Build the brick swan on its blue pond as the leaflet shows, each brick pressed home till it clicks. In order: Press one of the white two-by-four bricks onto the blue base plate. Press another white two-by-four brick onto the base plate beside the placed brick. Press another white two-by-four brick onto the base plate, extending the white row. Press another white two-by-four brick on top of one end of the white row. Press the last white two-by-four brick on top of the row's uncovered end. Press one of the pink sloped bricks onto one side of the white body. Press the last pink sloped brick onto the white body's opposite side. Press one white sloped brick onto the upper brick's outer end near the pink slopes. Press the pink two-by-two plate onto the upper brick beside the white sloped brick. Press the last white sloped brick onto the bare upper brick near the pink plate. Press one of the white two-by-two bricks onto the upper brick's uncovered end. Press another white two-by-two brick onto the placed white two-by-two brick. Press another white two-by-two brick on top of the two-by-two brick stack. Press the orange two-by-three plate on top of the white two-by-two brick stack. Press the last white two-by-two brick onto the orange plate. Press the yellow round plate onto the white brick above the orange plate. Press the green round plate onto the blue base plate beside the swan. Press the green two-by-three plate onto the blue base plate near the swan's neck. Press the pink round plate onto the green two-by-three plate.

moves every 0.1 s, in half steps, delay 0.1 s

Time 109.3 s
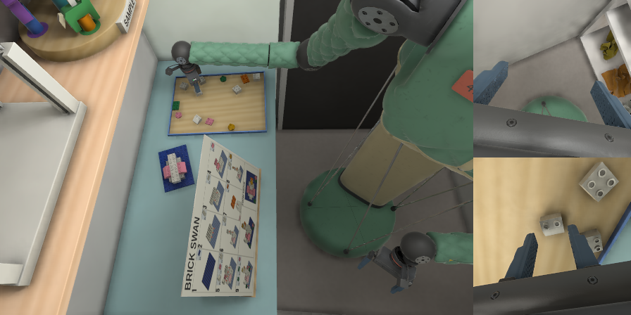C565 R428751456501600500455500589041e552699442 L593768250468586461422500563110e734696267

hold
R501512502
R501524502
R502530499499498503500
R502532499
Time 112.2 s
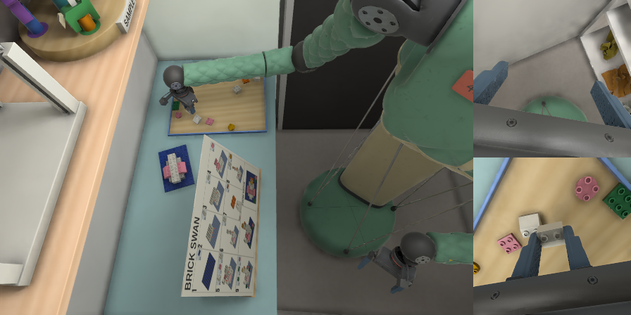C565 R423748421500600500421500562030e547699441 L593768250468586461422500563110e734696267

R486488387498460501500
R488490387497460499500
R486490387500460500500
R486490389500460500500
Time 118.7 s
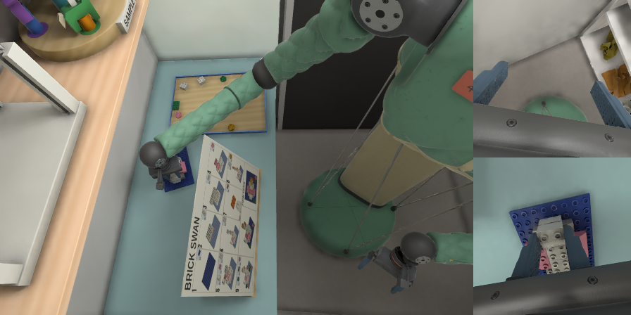C565 R413749344500600500404500472030e510697423 L593768250468586461422500563110e734696267

R503522501
R503524501
R503526501
R503524501
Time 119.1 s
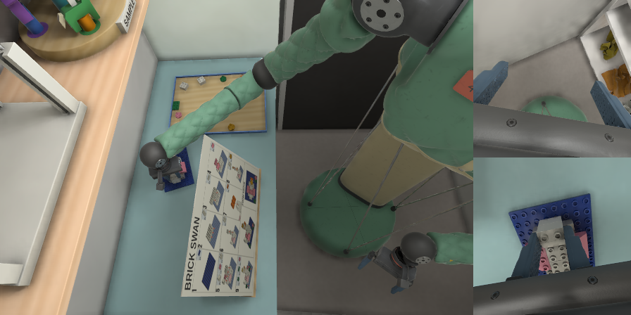C565 R412749344500600500404500472030e510697423 L593768250468586461422499563110e734696267

R503516501
R503506501e505506496
R503498501
R503494501
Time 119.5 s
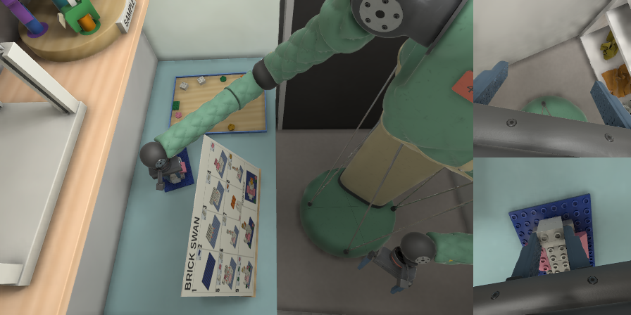C565 R412749344500600500404500472030e510697423 L593768250468586461422500563110e734696267

R503492501
hold
hold
hold
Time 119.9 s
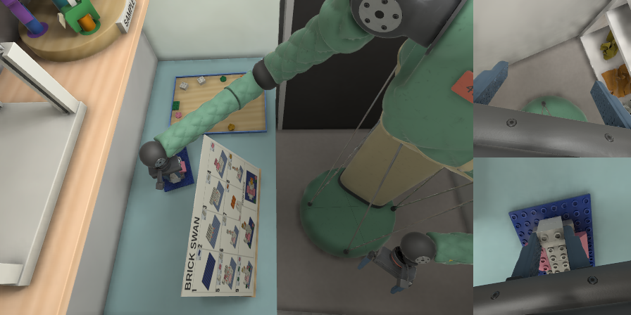C565 R413748344500600500404500472030e510698423 L593768250468586461422500563110e734696267

R502504499
R502508499500500500510
hold
hold
hold
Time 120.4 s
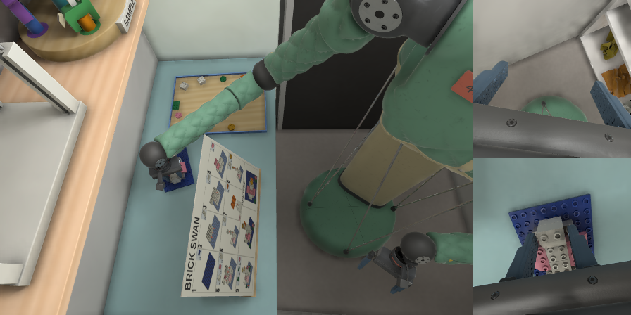C565 R413749344500600500404500472040e510698423 L593768250468586461422500563110e734696267

R503498501
R503484501
R502470506500502500500
R510468531500508500500
R521476558500516500500
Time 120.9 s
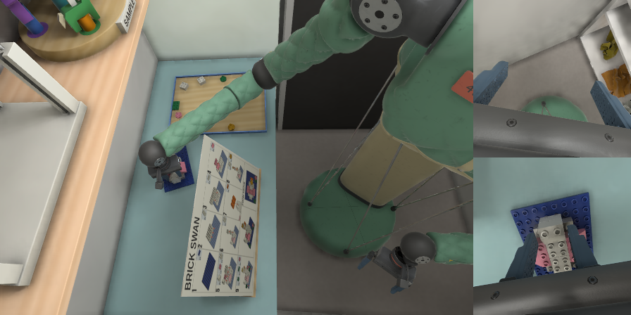C565 R413746345500600500404500473040e510697424 L593768250468586461422500563110e734696267

R534486586500524500500e556502544
R539496599500528500495e571504545
R544502605500530500500e579504548
R547504602500530500500e578502546
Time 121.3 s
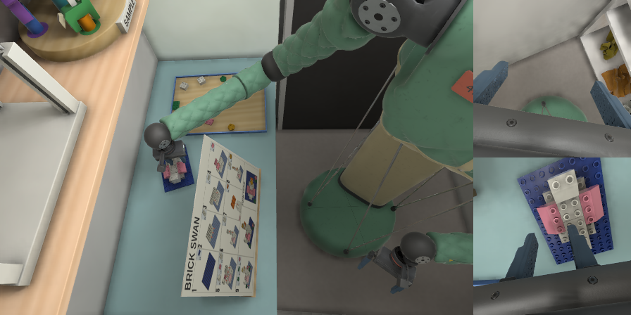C565 R418743361500600500401500488040e521697433 L593768250468586461422500563110e734696267

R548508601502530499500e581500541
R550508601502530499500e583498536
R551510602501530502500e587498535
R548512601501528502500e585498529
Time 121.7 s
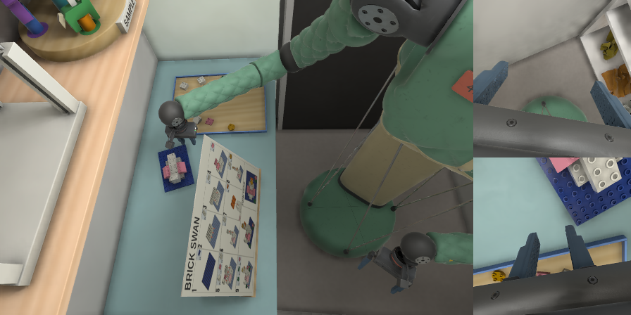C565 R428744382500600500401501510035e538697441 L593768250468586461422500563110e734696267

R548514601502528499500e580496524
R547514598502528499500e576496519
R543518586500526500500
R537520572500522500500
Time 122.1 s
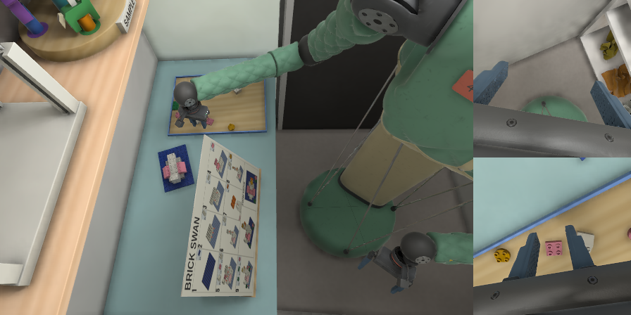C565 R438746403500600500405500531035e555696447 L593768250468586461422500563110e734696267

R525522548500514500500
R513520527502508499500
R506516510
hold
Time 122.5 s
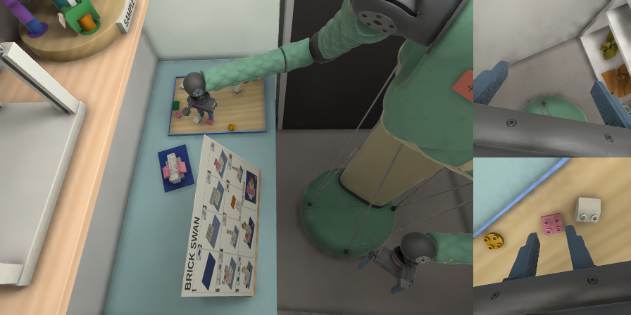C565 R443750414500600500409500541035e564696448 L593768250468586461422500563110e734696267

hold
hold
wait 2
R499500498
hold
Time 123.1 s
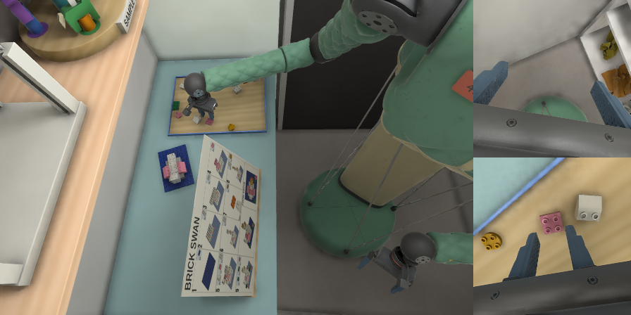C565 R443751415500600500409500542035e564696448 L593768250468586461422500563110e734696267

R501502497
hold
hold
R500512500
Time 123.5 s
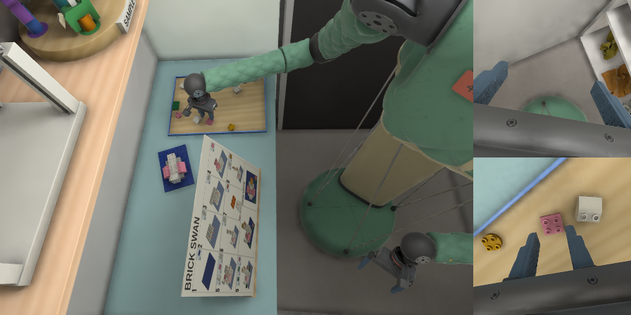C565 R443751414500600500409500542035e564696448 L593768250468586461422500563110e734696267

R502524499
R502532499
R503532501
R500526500
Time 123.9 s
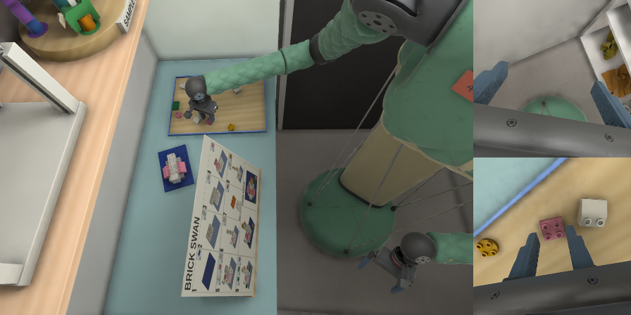C565 R443756414500600500409500542035e564697447 L593768250468586461422500563110e734696267

R500518500
R500512500
hold
hold
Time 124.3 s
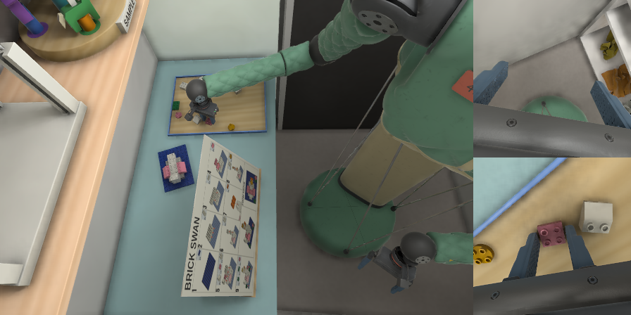C565 R443759415500600500409500542035e564697446 L593768250468586461422500563110e734696267

R502500499499500503465
hold
R502500499500500500500
hold
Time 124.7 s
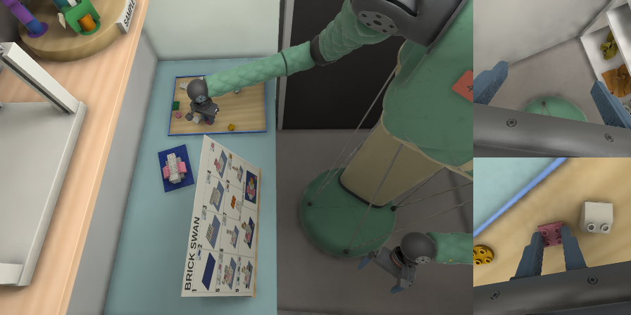C565 R443759414499600500409500542024e565697446 L593768250468586461422500563110e734696267

hold
hold
R500486500e501502497
R499470496500498500500
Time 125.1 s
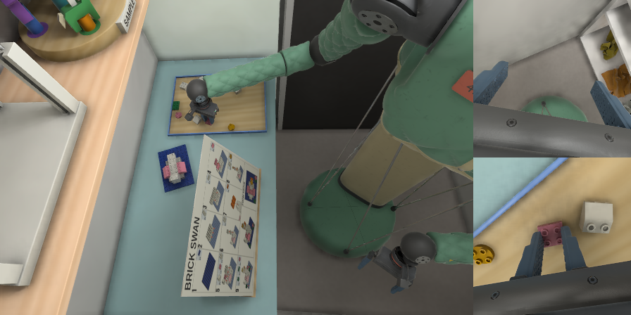C565 R443759414500600500409500542024e564697446 L593768250468586461422500563110e734696267

R489464477500492500500
R476468451500484500500
R463472428500478500500
R456476416500474500500e430502487
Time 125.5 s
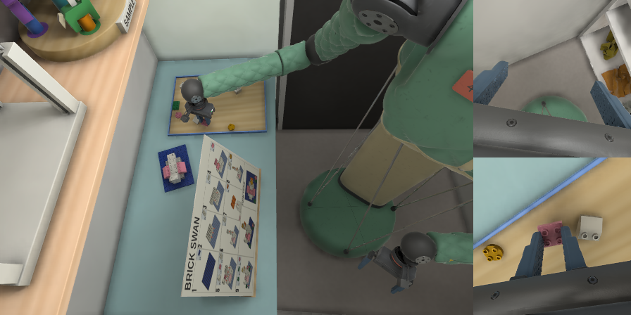C565 R440752407500600500406500534024e560697447 L593768250468586461422500563110e734696267

R451478409500470500500e424502481
R450478406500468500500e417500479
R453482409500470500500
R453482407498470501500
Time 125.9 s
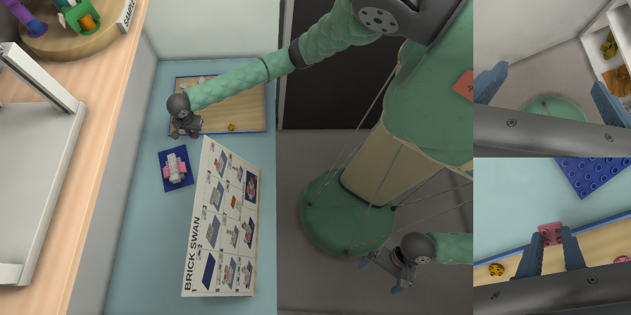C565 R429747388500600500401500513024e544697444 L593768250468586461422500563110e734696267

R453484407498470501500
R453486407498470501500e417498464
R453488409500470500500e421498458
R455490412500472500500
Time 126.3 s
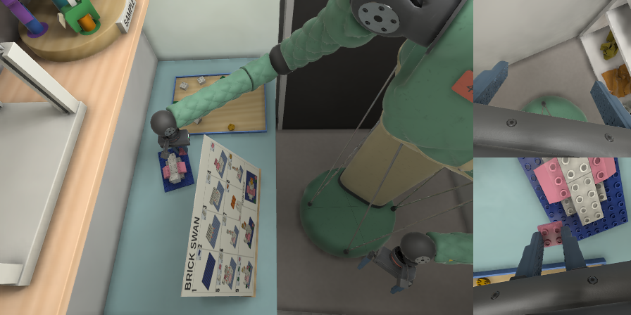C565 R419744368500600500400500491024e526696438 L593768250468586461422500563110e734696267

R461496423498476501500
R469504437498480501500
R483514464498488501500
R493520483
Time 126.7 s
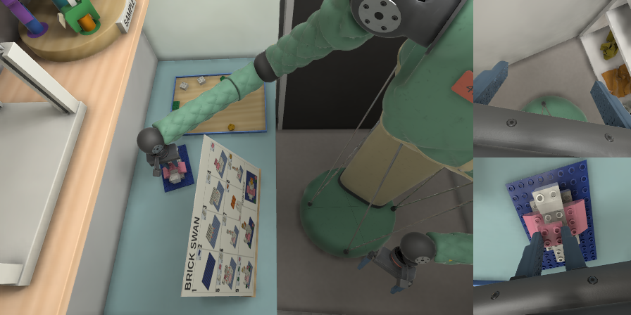C565 R411744354500600500403500475024e512695429 L593768250468586461422500563110e734696267

R500516496500498500500
hold
hold
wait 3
R503498503
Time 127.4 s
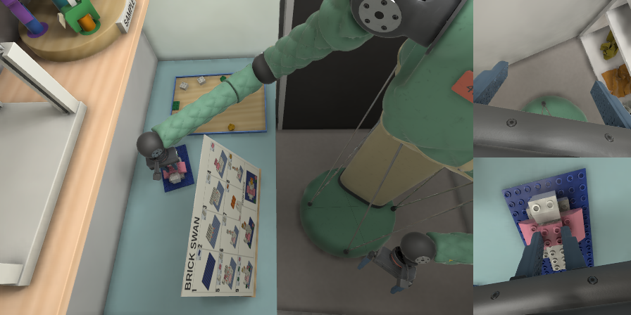C565 R410746352500600500404500473024e510695428 L593768250468586461422500563110e734696267

hold
hold
hold
R502506499
R502510499
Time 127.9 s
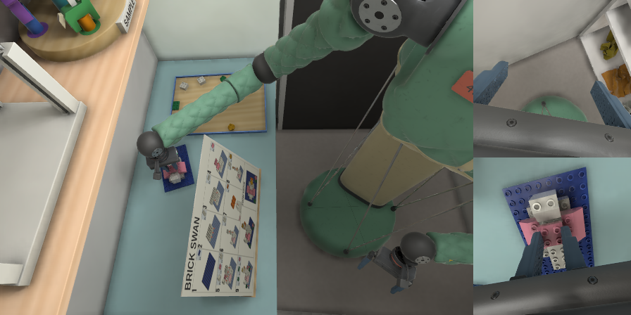C565 R410746353500600500404500473024e511695428 L593768250468586461422500563110e734696267

R504510499
R504506499
R504504499
R502504499
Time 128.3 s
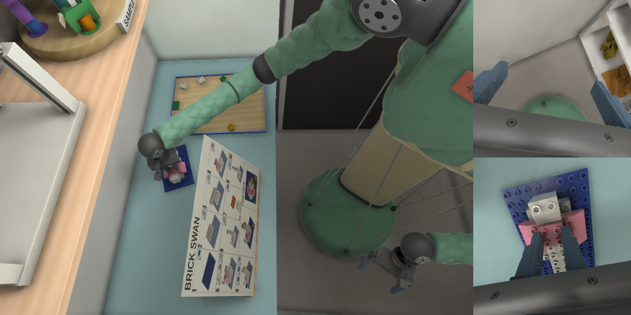C565 R410748352500600500404500473024e511695428 L593768250468586461422500563110e734696267

R502508499
R503512501
R503516501
R503520501e508508493
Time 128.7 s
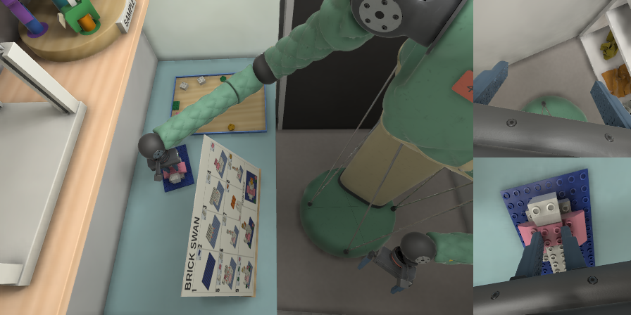C565 R410749352500600500404500473024e511695427 L593768250468586461422500563110e734696267

R503522501
R503524501
hold
hold
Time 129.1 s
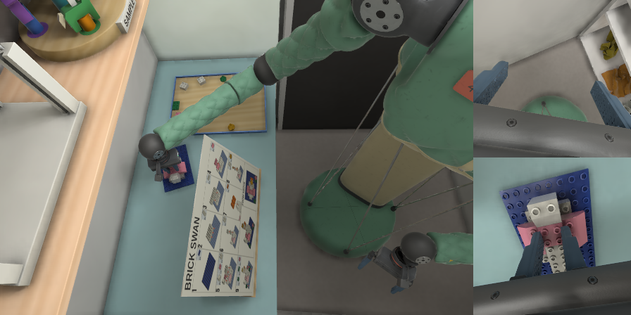C565 R410749352500600500404500473024e511696427 L593768250468586461422499563110e734696267

R503514501
R503506501
R503498501
R503492501
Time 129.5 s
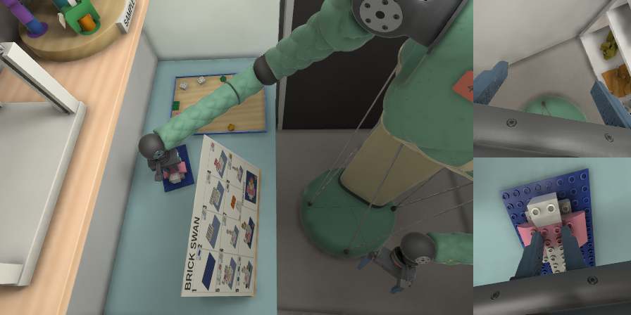C565 R410749352500600500404500473024e511696427 L593768250468586461422500563110e734696267

hold
R503494501
hold
hold
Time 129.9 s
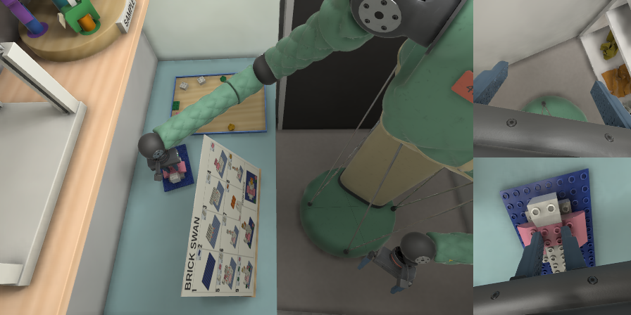C565 R410748352500600500404500473024e511696427 L593768250468586461422500563110e734696267

R502504499
R502508499501500502510
hold
R503502501
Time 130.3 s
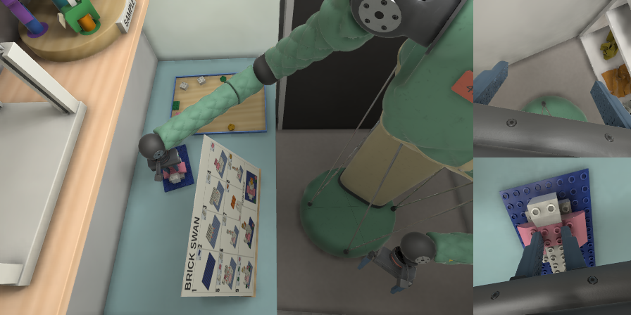C565 R410749352500600500404500473032e511696427 L593768250468586461422500563110e734696267

hold
R503498501
R503486501
R503474503500502500500
R509468522500510500500
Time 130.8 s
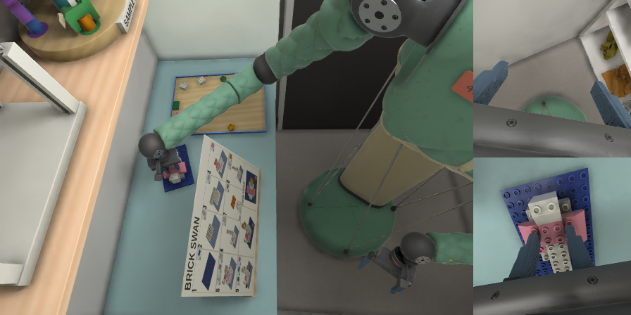C565 R410748353500600500404500473034e511695427 L593768250468586461422500563110e734696267

R516468545500520500500e530504521
R524478572500530500500e550508528
R528488588500538500507e561510530
R529496596500542500500
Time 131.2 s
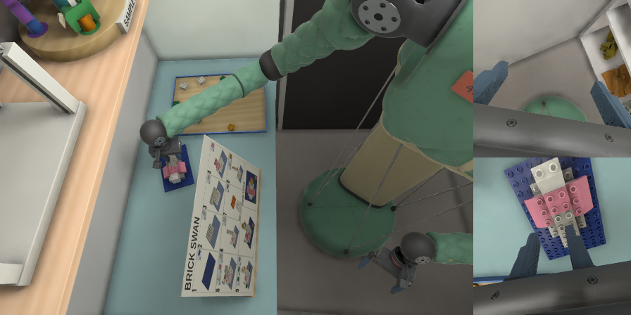C565 R414742364500600500401500489034e517696432 L593768250468586461422500563110e734696267

R531498600500544500500
R531500602500544500500
R533502599500544500500e569510516
R531504600502544499500e566512510
